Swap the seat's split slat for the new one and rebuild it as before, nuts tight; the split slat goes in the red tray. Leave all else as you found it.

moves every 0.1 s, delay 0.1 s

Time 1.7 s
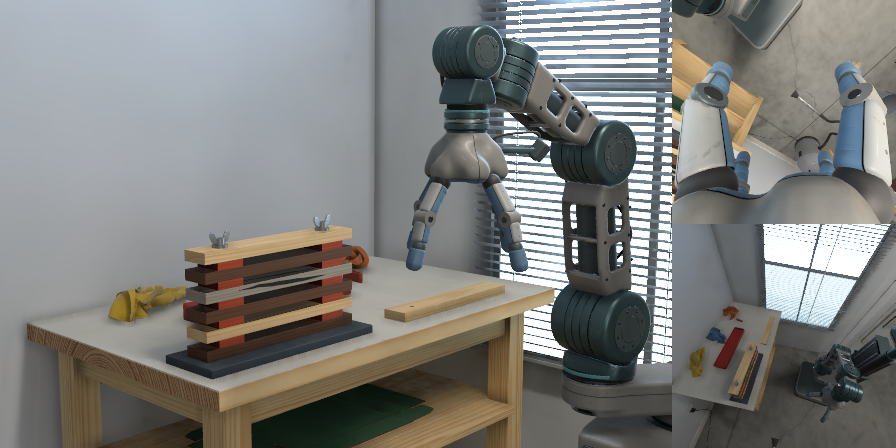C509 R541555562500600500424500435160t500407658i593500658m500593658r407500658e593525598

hold
R500498500
R500493500e500493500
R500486500e501485501
R500480500e500479501
R500476500e499478499
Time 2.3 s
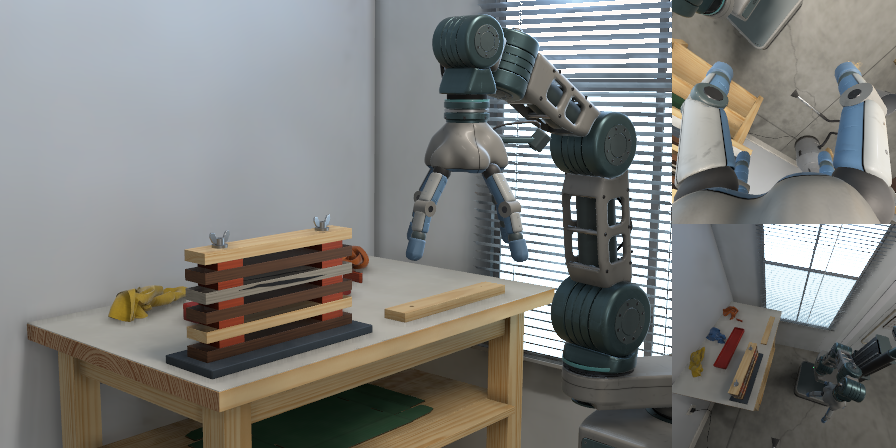C509 R541550562500600500424500435160t500407658i593500658m500593658r407500658e593522598

R500473500e498479497
R501475500e499480498
R500479501e500480500
R500480501e500479501
R500480500e500479501
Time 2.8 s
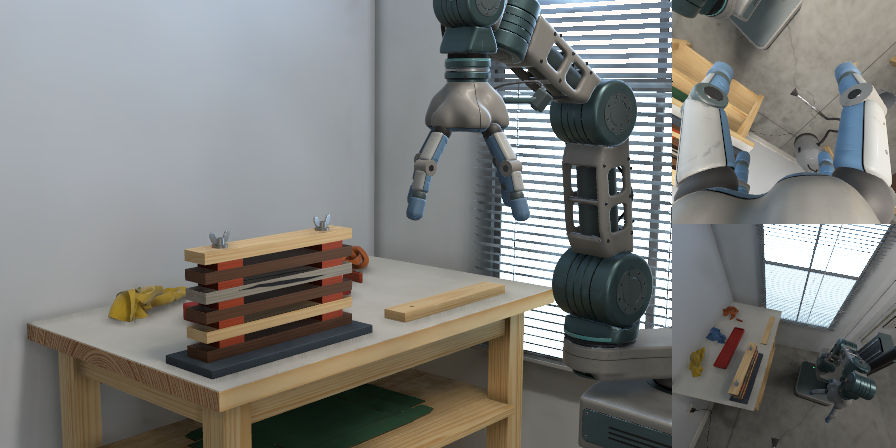C509 R541537562500600500424500435160t500407658i593500658m500593658r407500658e593510597

R500480500e501479500
R500479500e500479500
R500478500e500479500
R500479500e500479500
R500480500e501479501
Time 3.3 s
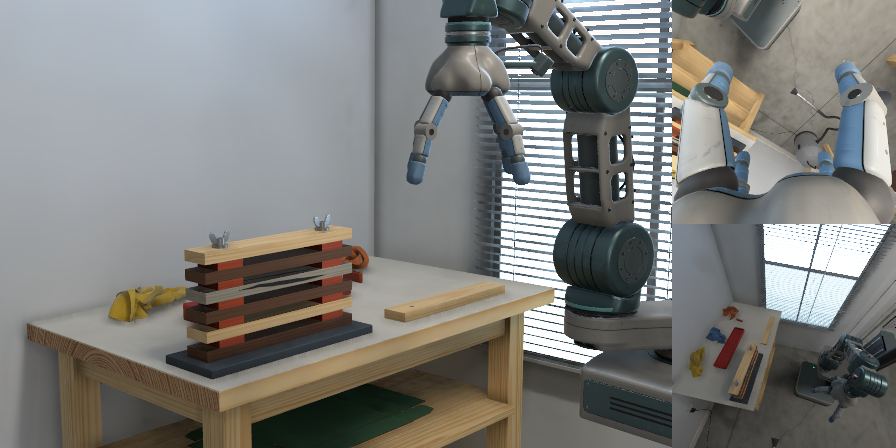C509 R541526562500600500424500435160t500407658i593500658m500593658r407500658e593499597

R501483500e502479502
R501489501e503482503
hold
R500499500
hold
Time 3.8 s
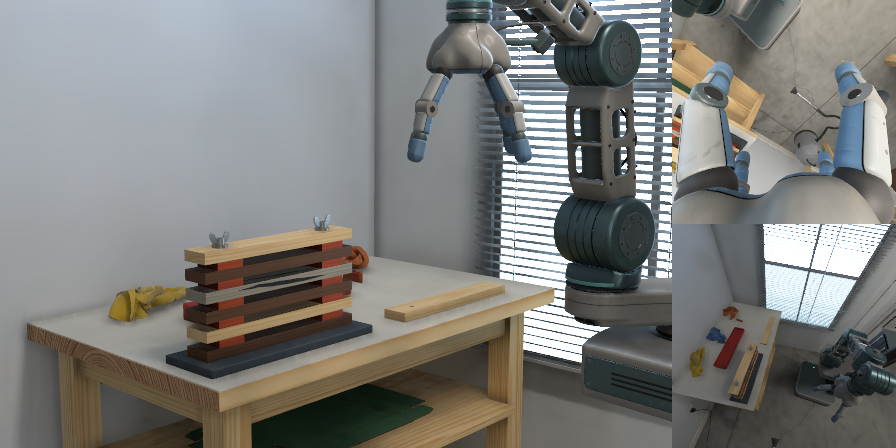C509 R542520562500600500424500435160t500407658i593500658m500593658r407500658e594489598

hold
hold
B504500502
B513500505
B525500511
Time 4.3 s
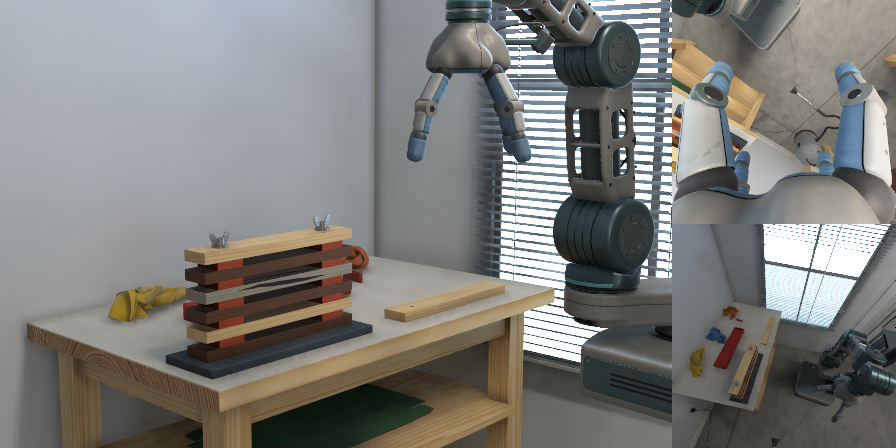C509 R541520562500600500424500435160t500407658i593500658m500593658r407500658e593490598

B537501516
B547501521
B554501523
B559501525
B561502527
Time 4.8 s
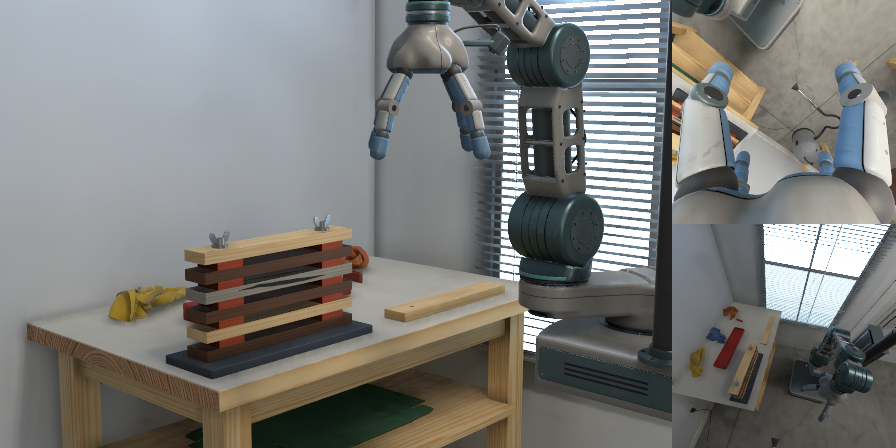C509 R527520573500600500429500430160t500407658i593500658m500593658r407500658e579490611

B561502526
R500500499 B558501523
B552501520
B544501519
B534501515
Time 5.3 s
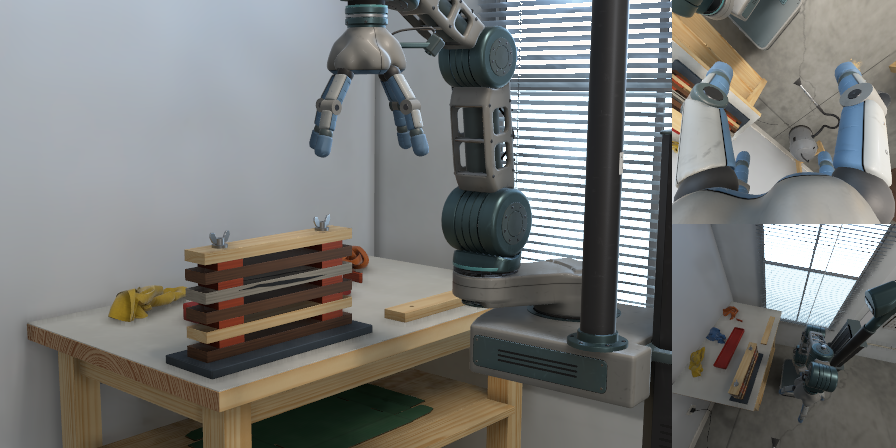C509 R508520585500600500436500423160t500407658i593500658m500593658r407500658e555490627

B522500509
R501499500 B510500503
hold
hold
hold
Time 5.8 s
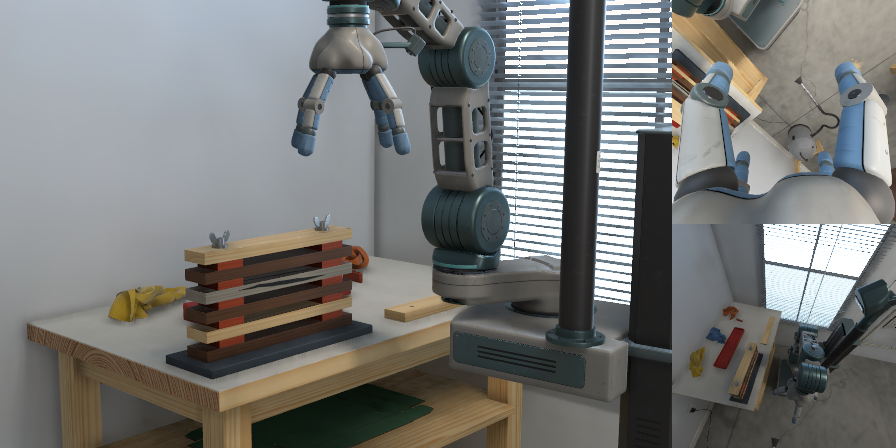C509 R503520587500600500438500422160t500407658i593500658m500593658r407500658e547490632

hold
R499505516500504500500t500509500i491500500m500491500r509500500
R497510532500507500500t500512500i488500500m500488500r512500500
R496512544500509500500t500511500i489500500m500489500r511500500
R495513547500511500500t500511499i490500499m500490499r510500499
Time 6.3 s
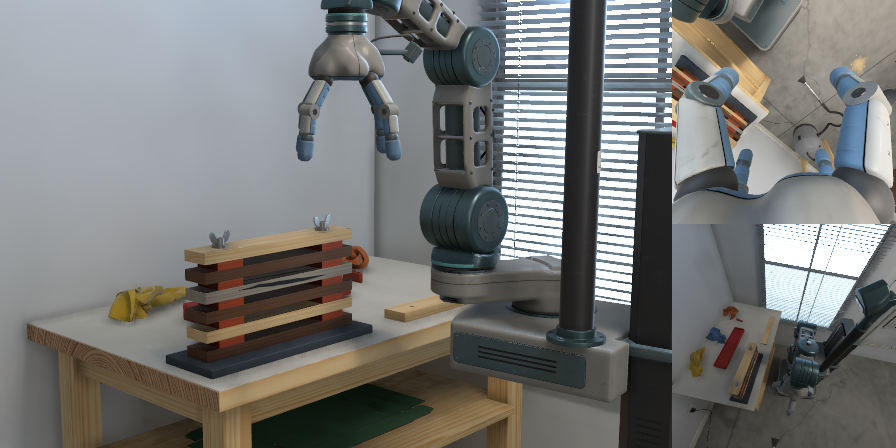C509 R502523596500600500432500426149t500417658i584500658m500584658r416500658e550489638

R495515548500512500500t500511500i489500500m500489500r511500500
R496515550500511500500t500511500i489500500m500489500r511500500
R496514550500511500500t500512500i489500500m500489500r511500500
R495514549501511500500t500511500i489500500m500489500r511500500
R495515548501512500500t500511500i489500500m500489500r511500500
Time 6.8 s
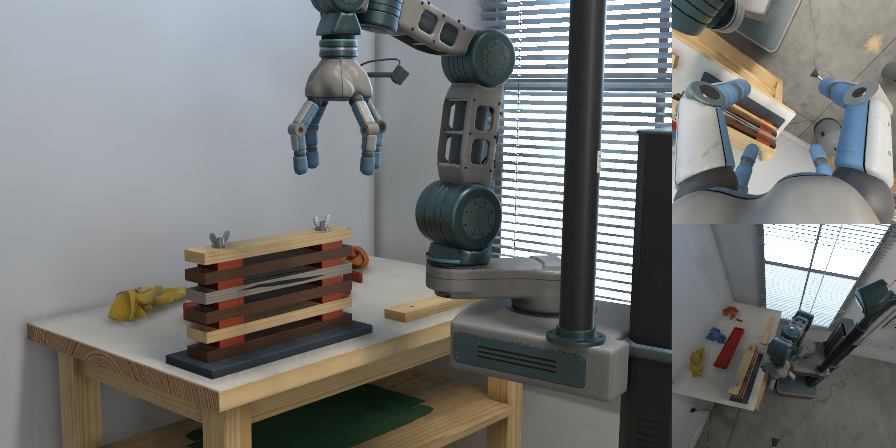C509 R499531623500600499418500442116t500434658i569500658m500569658r431500658e559490653

R495515549500512500500t500512500i489500500m500489500r511500500
R495514549500511500500t500512500i489500500m500489500r511500500
R495514549501511500500t500512500i489500500m500489500r511500500
R495515549501511500500t500512500i488500500m500488500r512500500
R495515549501511500500t500512500i488500500m500488500r512500500
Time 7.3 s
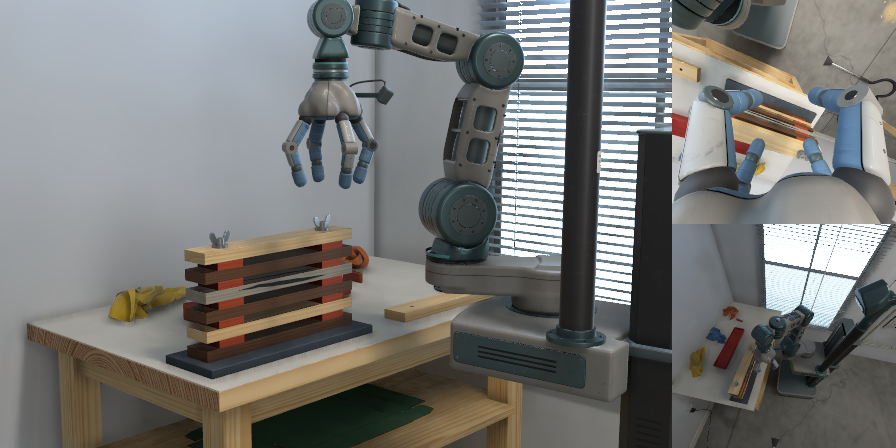C509 R496539649500600500408500461083t500452658i553500658m500553658r447500658e565491661

R495515549500512500500t500513500i487500500m500487500r513500500
R495515548500512500500t500513500i487500500m500487500r513500500
R495514548500511501500t500513500i487500500m500487500r513500500
R495515549500511501500t500506500i487500500m500487500r513500500
R495516549500511500500t500506500i488500500m500488500r512500500
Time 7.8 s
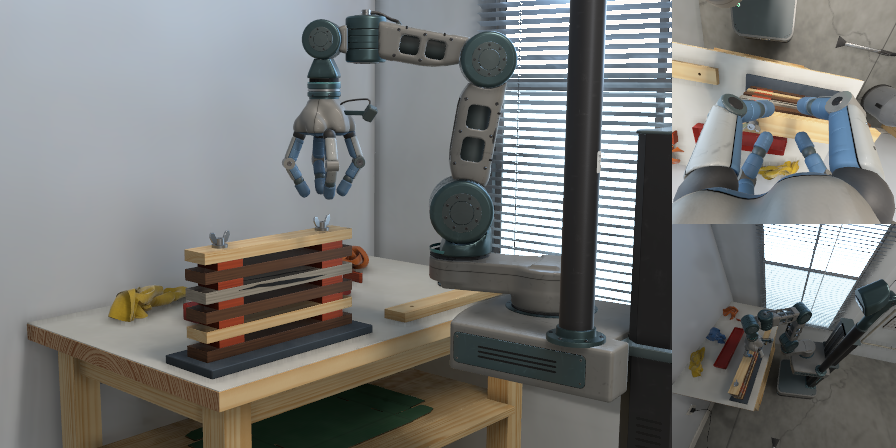C509 R493547676500600500402500482044t500471658i535500658m500535658r465500658e565490666

R495515547500511500500t500505499i494500498m500494498r506500498
R496513538501509501500t500513495i485500493m500485493r515500493
R498511527501506501500t500503499i494500498m500494498r506500498
R499507514501503500500t500506497i488500496m500488496r512500496
R499503504500501500500t500497502i504500502m500504502r496500502
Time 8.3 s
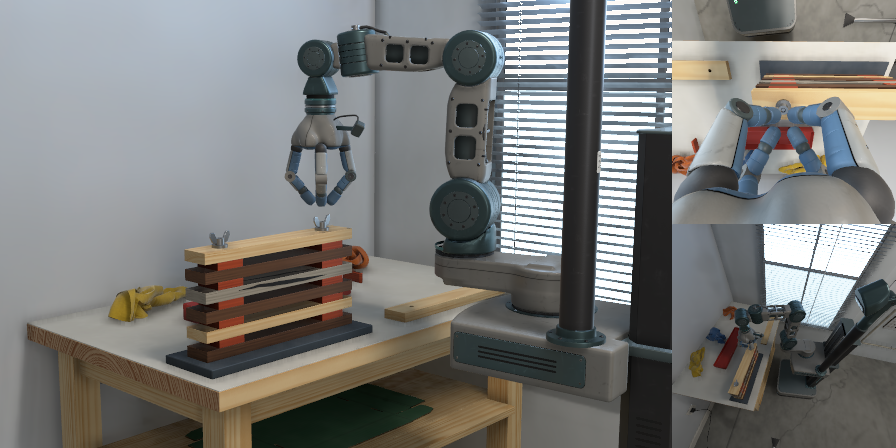C509 R491554696500600500400500498020t500481655i519500654m500519654r481500654e560489672

Rt500495502i505500503m500505503r495500503
R500499499
hold
hold
hold
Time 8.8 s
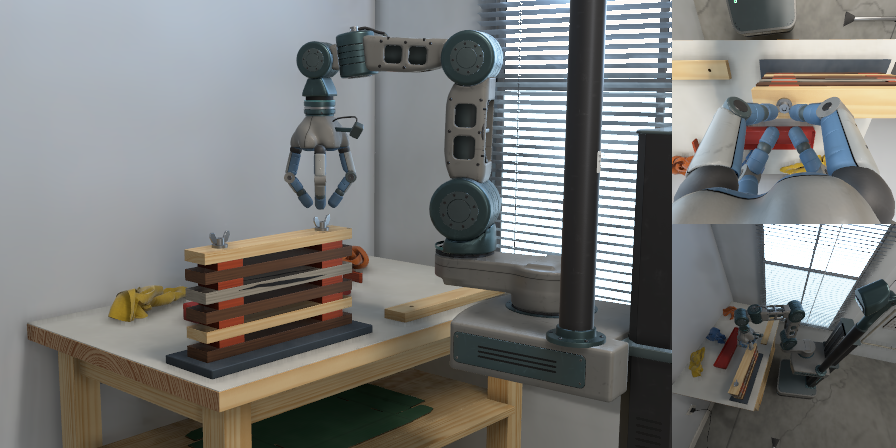C509 R491555696500600500400500498028t500476657i523500657m500523657r477500657e559489672

R501509498
R502518497
R502521498
R501520499
R500513500
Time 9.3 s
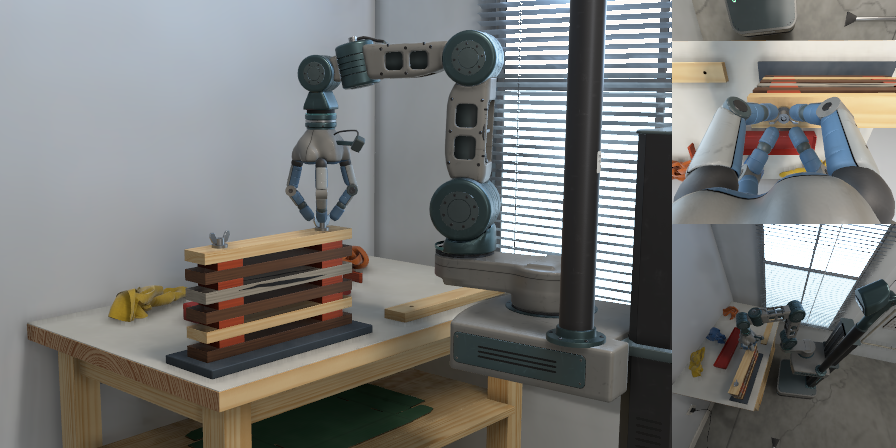C509 R492562695500600500400500498029t500476657i523500657m500523657r477500657e559489672

hold
hold
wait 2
Rt500505500i496500500m500496500r504500500
hold
Rt500505500i496500500m500496500r505500500
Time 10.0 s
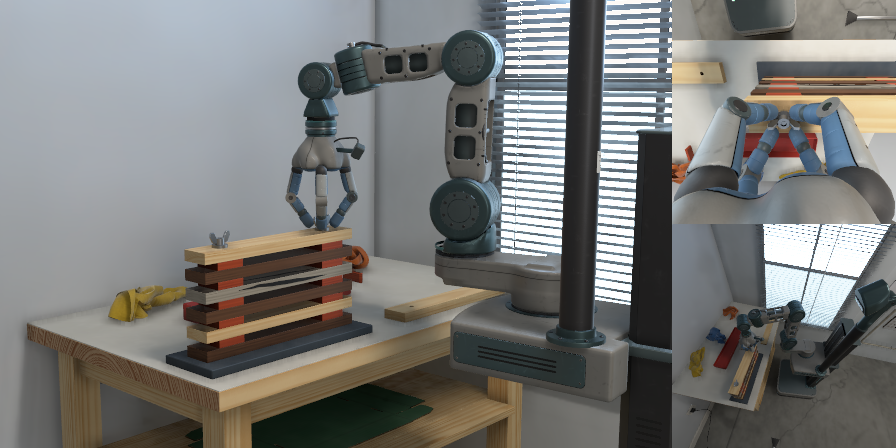C509 R492564695500600500400500498027t500477657i523500657m500523657r477500657e559489672

Rt500505500i496500500m500495500r505500500
Rt500505500i496500500r505500500
Rt500505500i496500500m500495500r505500500
Rt500499500i495500500m500495500r499500500
R500500500t500502499i498500499m500498499r503500499
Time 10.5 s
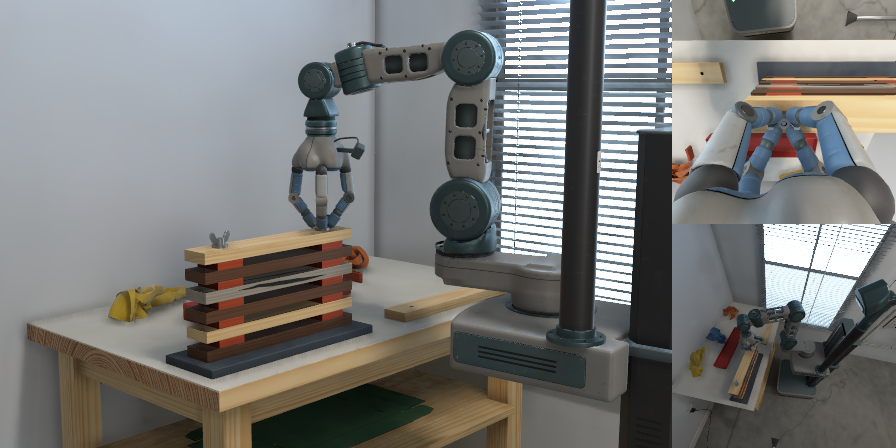C509 R492564695500600500400500498014t500484658i517500658m500517658r483500658e559489672

Rt500506497i493500496m500492496r509500496
Rt500509496i490500494m500490494r513500494
R500500500501497500500r511500494
R500500500501478500500
R500500500500459500500
R500500500499450500500t500508496m500490494r511500494
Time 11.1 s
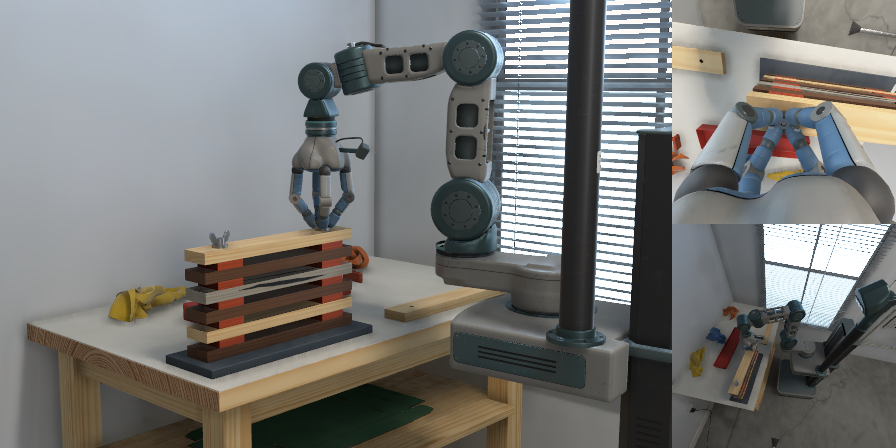C509 R492564695500600501403500476012t500484657i516500657m500516657r484500657e560489673

R500500500500448500500t500509496i489500495m500488494r512500494
R500500500500447500500t500510495i487500493m500487493r514500493
R500499500500447500500m500486493
R500500500500447500500
R500500500500451500500
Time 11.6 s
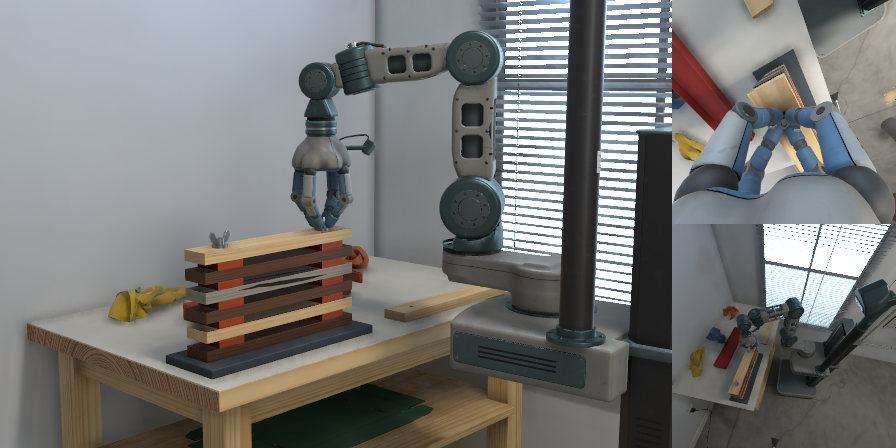C509 R492564695500600500465500406012t500485657i515500657m500516657r485500657e561489678

R500499500500469500500
hold
R500500500t500508496i489500494m500488494r512500494
Rt500507497i491500496m500490495r510500495
Rt500505498i493500497m500493497r507500497
R500499500t500502499i498500499m500497499r503500499
Rt500499500i501500500m500501500r499500500
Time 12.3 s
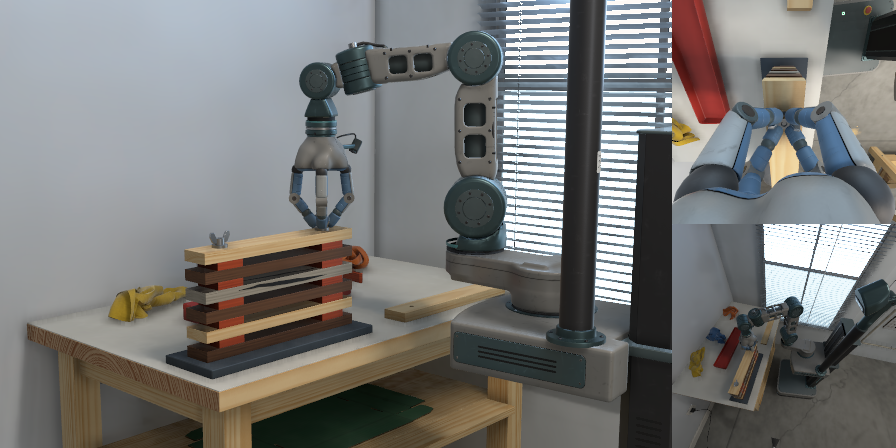C509 R492564695500600500501500400013t500484657i516500657m500516657r484500657e562489680

R500499500t500497500i503500500m500503500r497500500
Rt500495499i505500499m500505499r495500499
Rt500485499i517500499m500518499r483500499
R500499499t500479500i523500500m500523500r477500500
R500497491t500481501i519500501
R498495483
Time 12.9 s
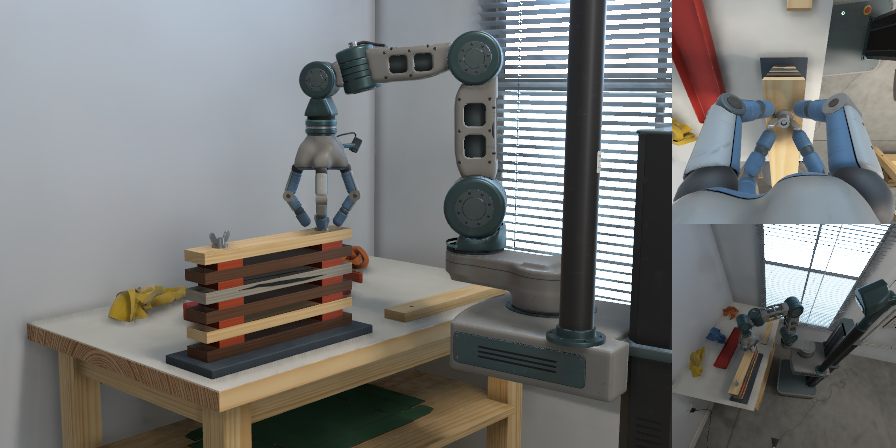C509 R492564695500600500501500400050t500466657i534500657m500535657r466500657e562489680

R487497480
R478499481
R487500475
R505500470t500501499
R524499479t500502499
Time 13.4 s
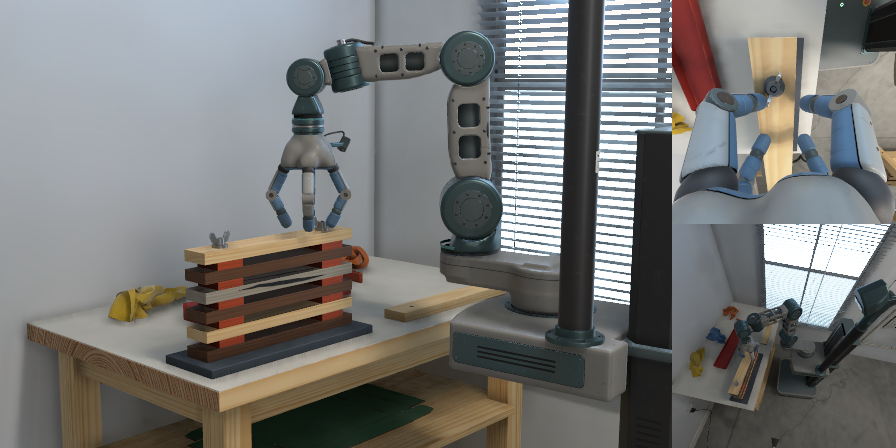C509 R486563683500600501501501400066t500456658i541500657m500542657r459500657e558489677

R532499496t500503499
R527499517
R514500530t500501500
R493501530
R476501522t500497500
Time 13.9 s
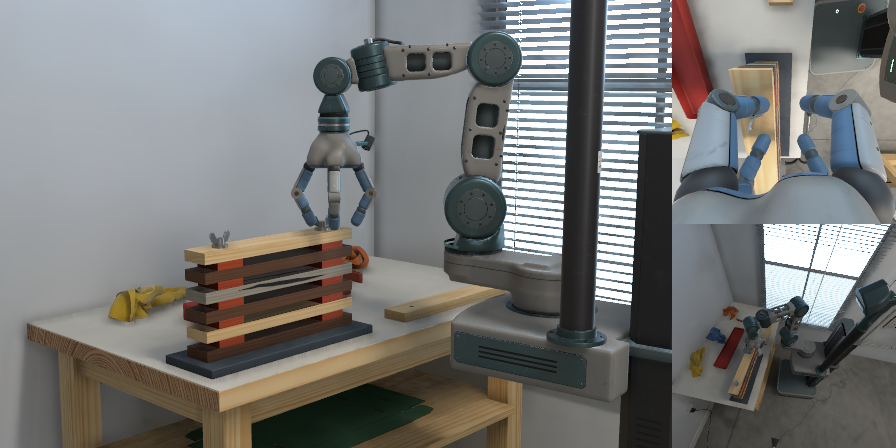C509 R497562687500600500501500400061t500462657i541500658m500542657r459500657e569490678

R469500502t500497501
R472500484t500497501
R489499471
R507499468
R524499481
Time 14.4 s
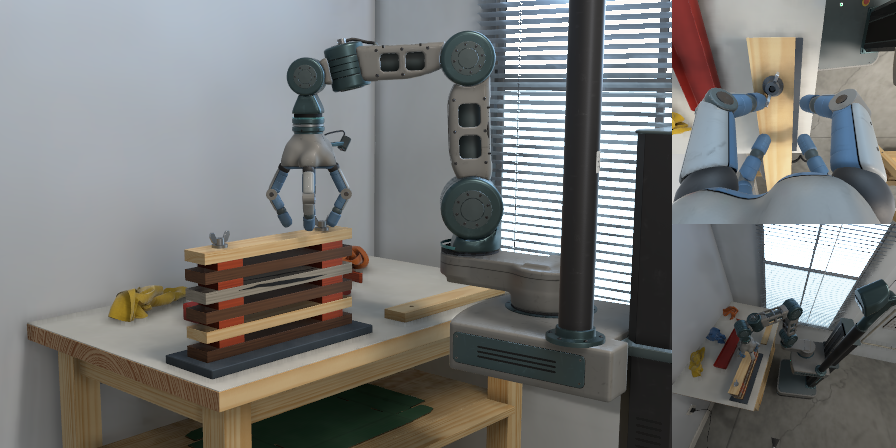C509 R487562683500600500501500400067t500456658i541500658m500542657r459500657e558489677

R532500498t500503499
R526500518t500503499
R513500530
R492500530
R476500521
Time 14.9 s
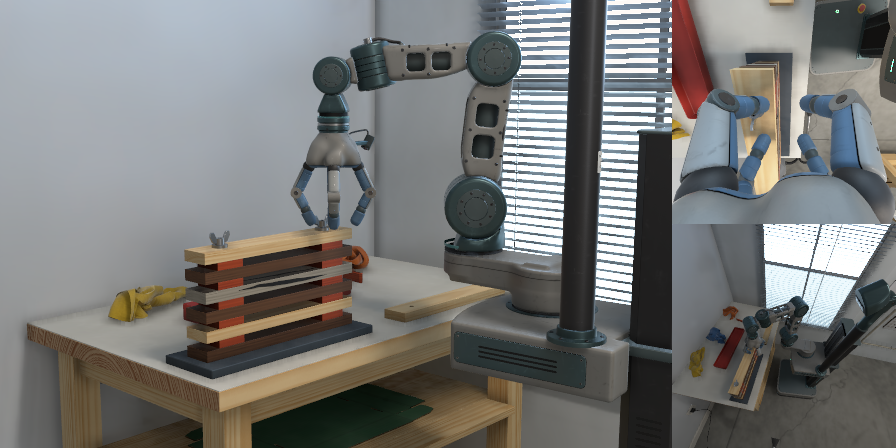C509 R497562688500600500502500400061t500461657i541500658m500542657r459500657e569490678

R469500501t500497501
R473500482t500497501
R490500470
R509500469
R526499483
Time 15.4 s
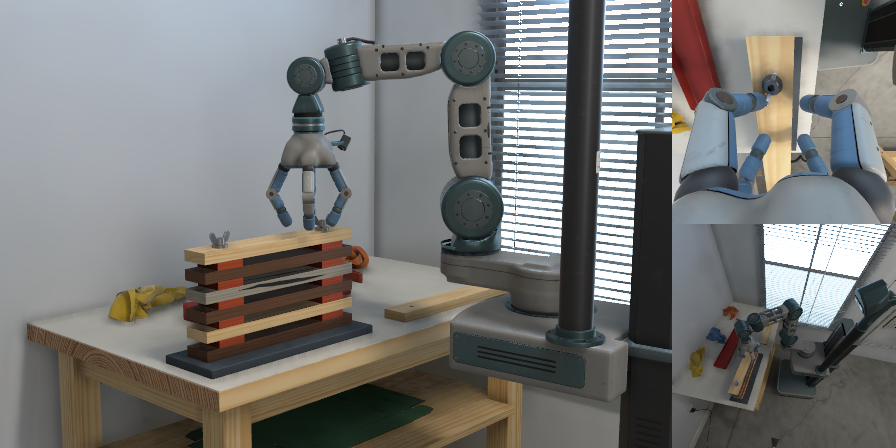C509 R487562682500600500501500400067t500455658i541500658m500542657r459500657e558489677

R533499500t500503499
R525500519t500503499
R511500531t500501500
R490500530
R474500519t500498501
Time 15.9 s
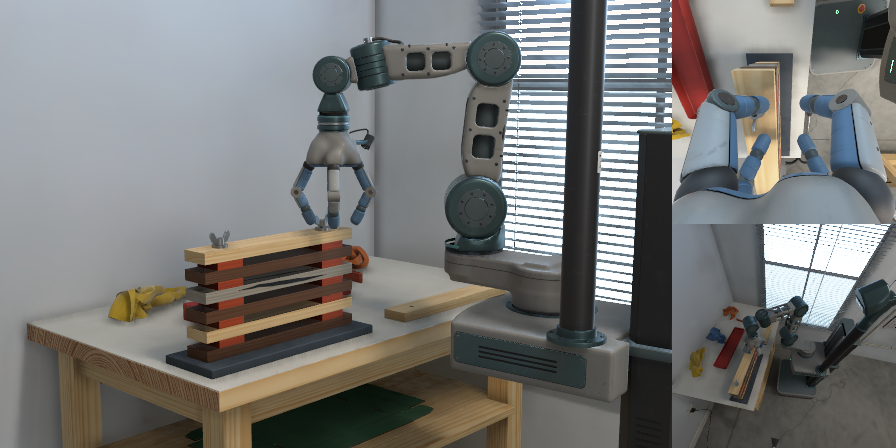C509 R497561688500600500501500400062t500461657i541500658m500542657r459500657e569490678

R469500498t500498501
R474500480
R492500470t500499500
R511500470
R527499484t500502499
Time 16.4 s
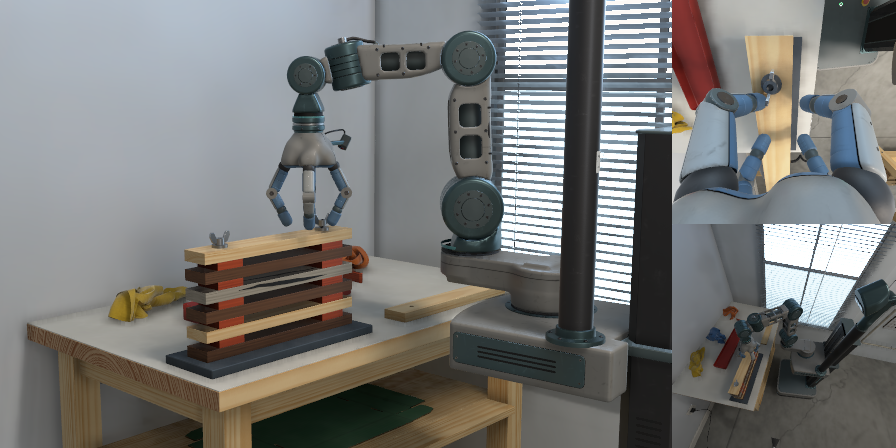C509 R487562682500600501501501400067t500456658i541500658m500542657r459500657e558489678

R533499502t500503499
R524500521t500503499
R509500532
R488500529
R473500517t500497501
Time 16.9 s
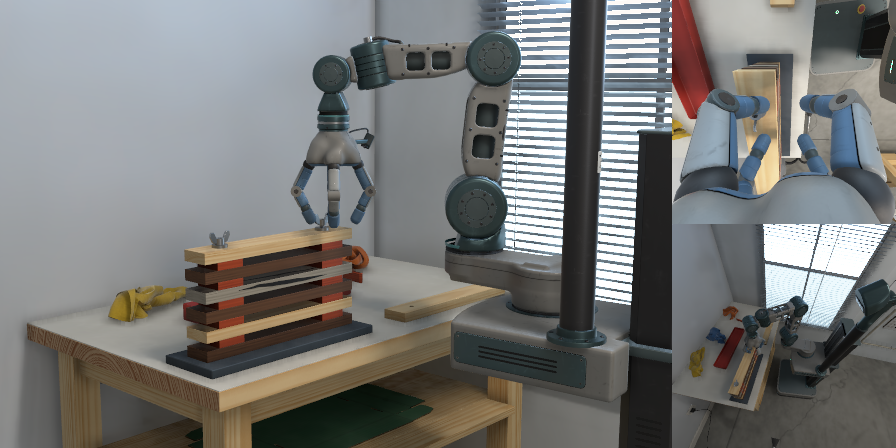C509 R497561688500600500501500400061t500461657i541500658m500542657r459500657e569489679

R469500496t500497501
R475500479t500497501
R494500470
R513500470t500501500
R527499485
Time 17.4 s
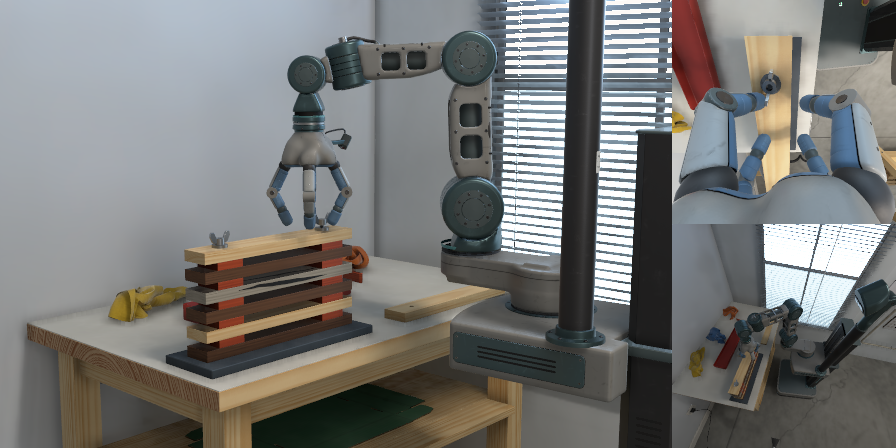C509 R487561682500600501501501400067t500455658i541500658m500542657r459500657e558489678

R532499504t500504499
R523500522
R508500532
R487500526
R475501515t500498501
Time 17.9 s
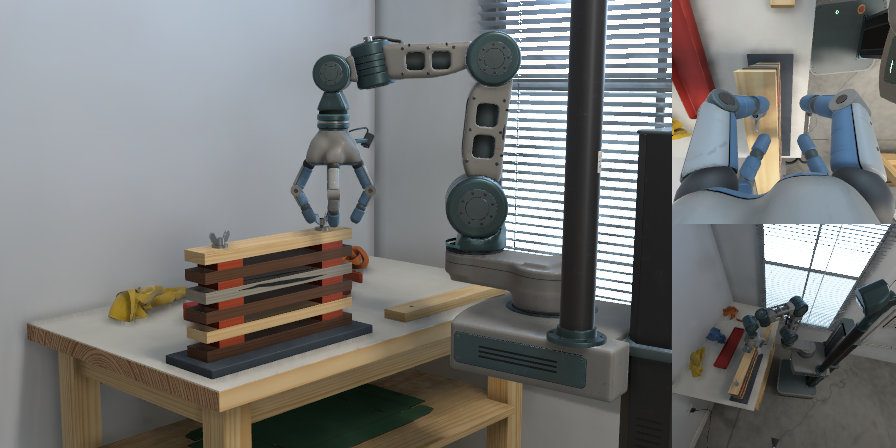C509 R497561689500600500501500400062t500460657i541500658m500542657r459500657e569489679

R483504513
R498507517t500499500
R505505514
hold
hold
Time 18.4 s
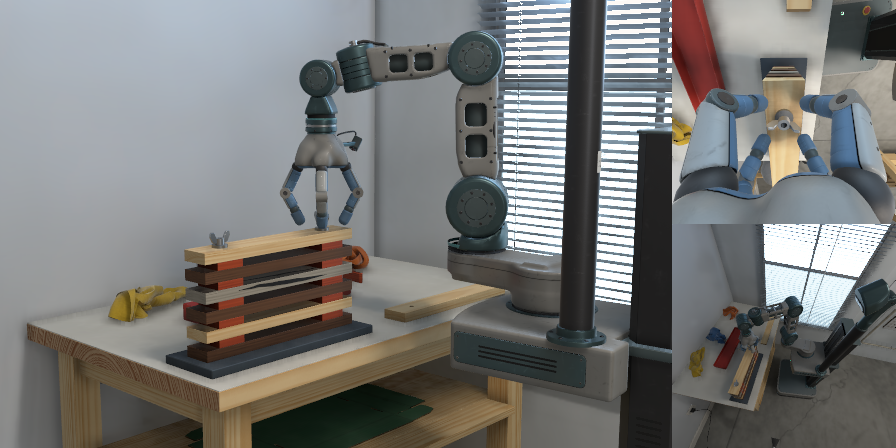C509 R492563696500600500501500400064t500459657i541500658m500542657r459500657e562489681

hold
Rt500506500i494500500m500495500r506500500
R500500500t500512500i488500500m500489500r512500500
Rt500512500i488500500m500489500
Rt500512500i488500500m500489500r512500500
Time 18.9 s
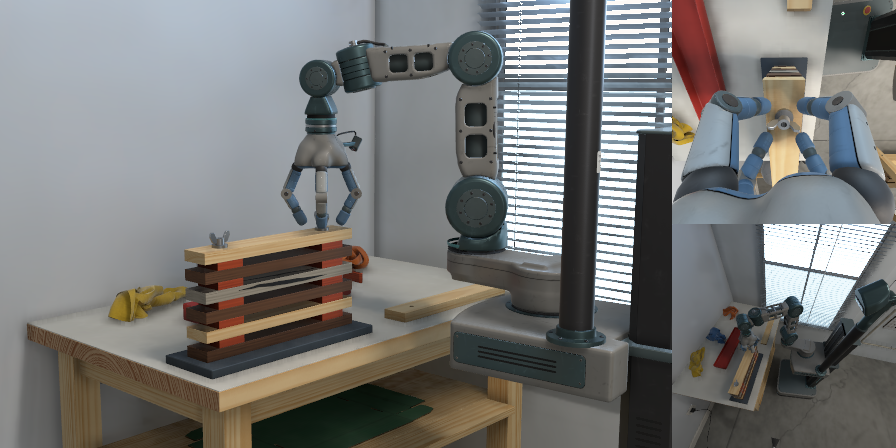C509 R492563695500600500501500400050t500466657i534500658m500535657r466500657e562489681

Rt500512500i488500500m500488500r512500500
Rt500512500i488500500m500489500r512500500
Rt500511500i488500500m500488500r512500500
Rt500505500i494500500m500490500r505500500
Rt500504500i495500500m500495500r505500500
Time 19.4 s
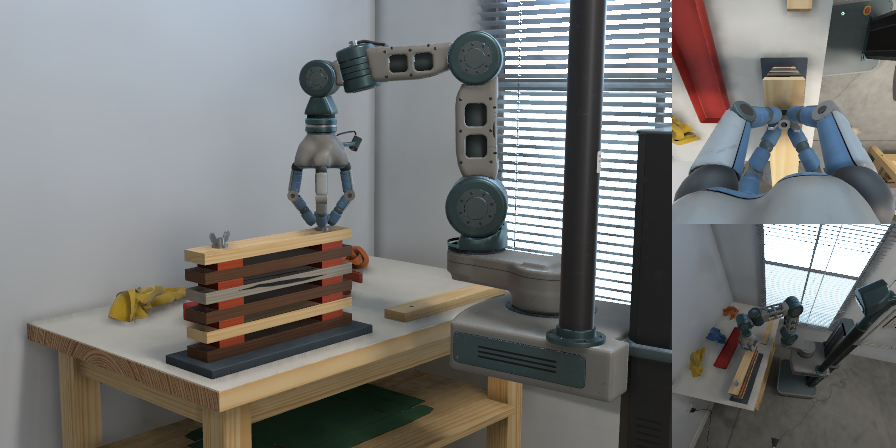C509 R492563695500600500501500400017t500484658i517500658m500519657r482500658e562489681

Rt500502500i498500499m500499500r501500500
Rt500505498i493500497m500496497r506500497
Rt500507496i489500494m500490495r510500495
R500500500t500508495i487500493m500489494r512500494
R500498500m500489494
R500495500m500489494
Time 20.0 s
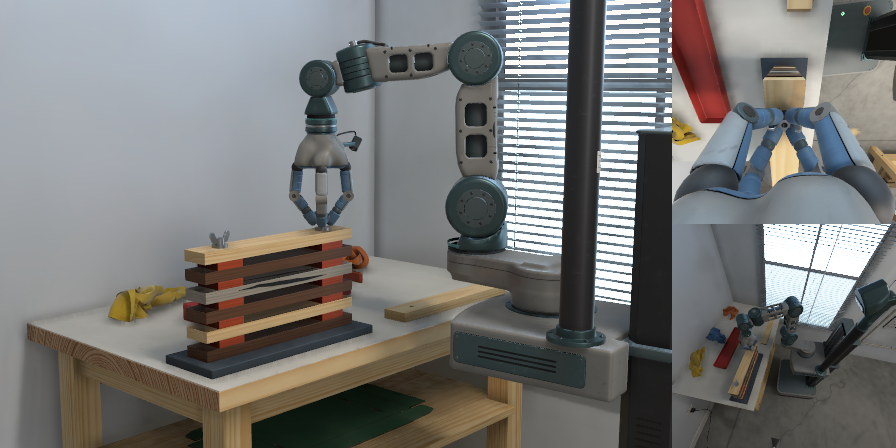C509 R492563696500600500501500400012t500485657i515500657m500517657r484500657e562489681

hold
Rr512500494
hold
hold
R503486501500501500500
R508475503500504500500t500504498i492500496m500492496r508500496
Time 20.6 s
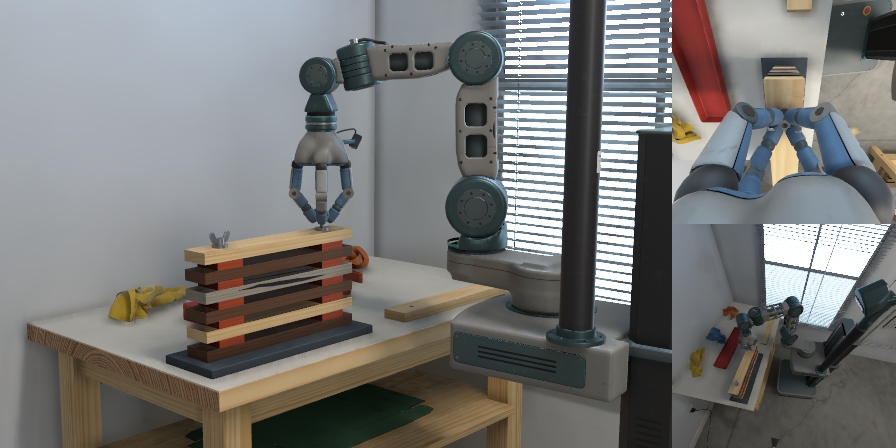C509 R492562695500600500501500400012t500486657i515500657m500517657r484500657e562489681

R523479508500512500500
R538490514500520500500t500505497i490500495m500491495r509500495
R547498517500525500500t500505498i491500496m500492496r508500496
R548503517500527500500t500506498i490500496m500491496r509500496e537506488
R544514515499530500500t500506497i489500494m500490495r510500495
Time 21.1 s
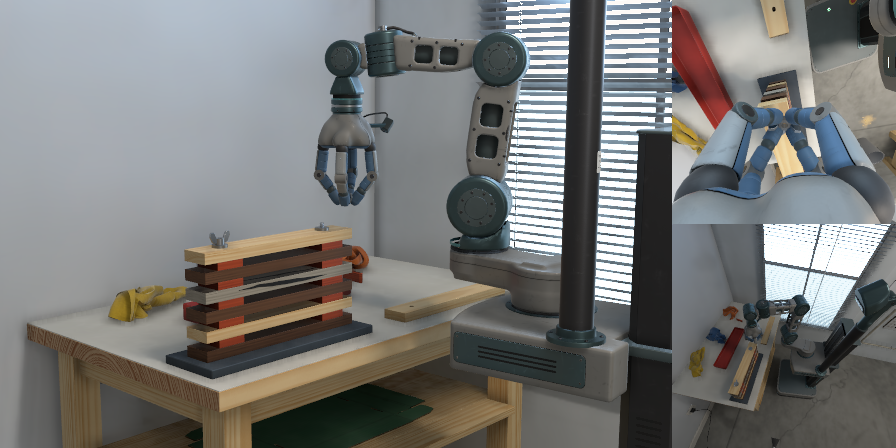C509 R506554701499600501475500403013t500485657i515500657m500517657r484500657e576490679

R539525513499533499500t500507496i487500493m500489494r512500494
R528537510500532499500m500488494
R515545506500530499500t500507497i488500494
R506550502500528499500
R502549501500526500500
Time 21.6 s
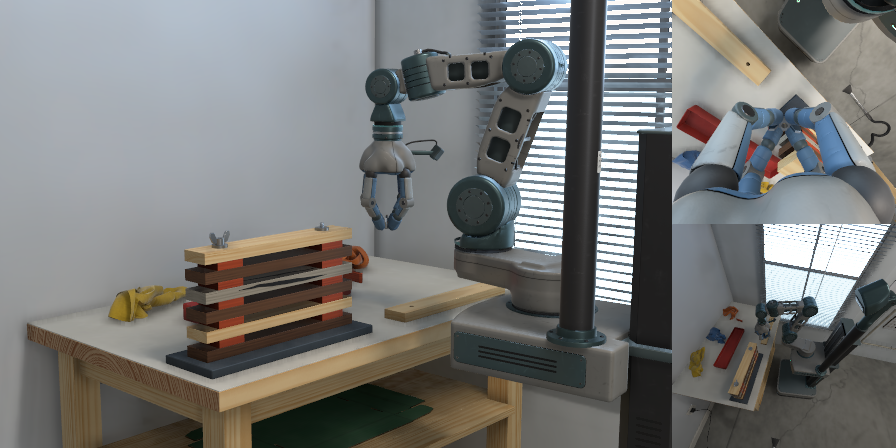C509 R524570707500600500426500433012t500486657i515500657m500517657r484500657e586493673

R500541500501521500500
R499532500501516500500
R499528500500514500500e491496517
R500532501500516500500e495494536
R501541501500520501500e487494544
